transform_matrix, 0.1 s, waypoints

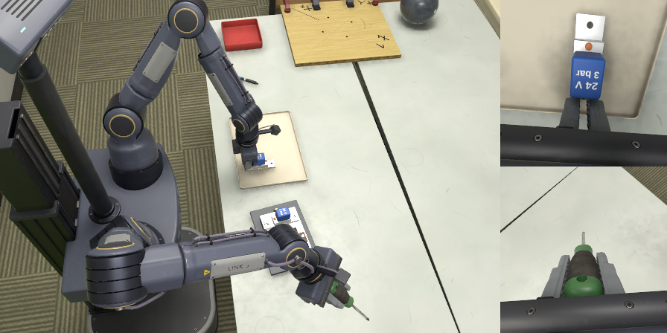R 539 -382 244, 55 -21 -81, -54 -83 -16, 31. L 401 151 28, 0 0 -100, 2 -100 0, 8. Base. Camera 301 -703 1220, 7 57 -82, 99 -13 0
right matrix: 0.637 -0.537 0.553 0.539 -0.519 -0.829 -0.206 -0.382 0.569 -0.156 -0.807 0.244; gripper: 0.031
left matrix: 1.000 0.019 0.000 0.401 0.019 -1.000 0.003 0.151 0.000 -0.003 -1.000 0.028; gripper: 0.008
base: 0.000 0.000 0.000

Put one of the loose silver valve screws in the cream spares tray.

right matrix: 0.637 -0.537 0.553 0.538 -0.520 -0.829 -0.206 -0.382 0.570 -0.156 -0.807 0.244; gripper: 0.001
left matrix: 1.000 0.019 -0.001 0.400 0.019 -1.000 -0.007 0.151 -0.001 0.007 -1.000 0.028; gripper: 0.024
